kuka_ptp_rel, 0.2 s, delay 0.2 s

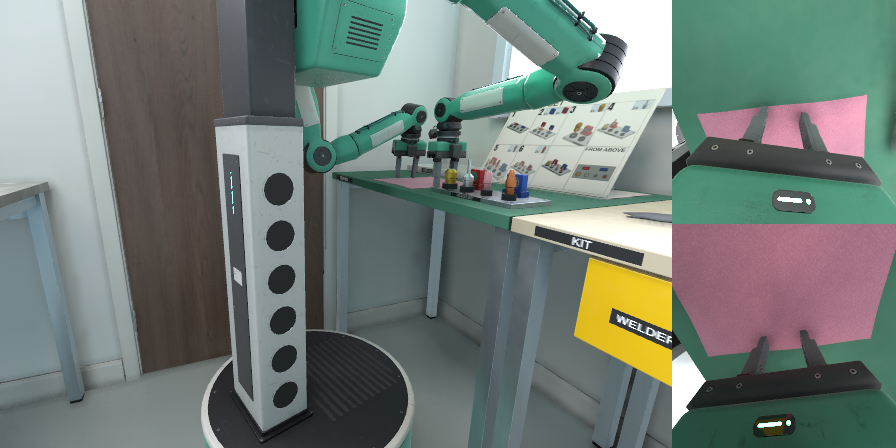R joints 56 29 -89 107 57 -83 3, 456 -66 814, 1 1 -100, 97 -23 0, 47. L joints 9 -9 -15 103 -19 -110 66, 516 141 817, 11 19 -98, 84 -53 -1, 46. Torso joints 713. Base. Camera -440 -690 941, 59 77 -24, 79 -61 1

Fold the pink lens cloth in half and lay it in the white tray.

R: PTP_REL {A1 0.00, A2 0.13, A3 0.21, A4 0.09, A5 0.20, A6 -0.09, A7 0.25}
R: GRIP(25.4)
L: PTP_REL {A1 -0.07, A2 0.16, A3 -0.14, A4 0.29, A5 0.11, A6 0.09, A7 -0.33}
L: GRIP(24.9)
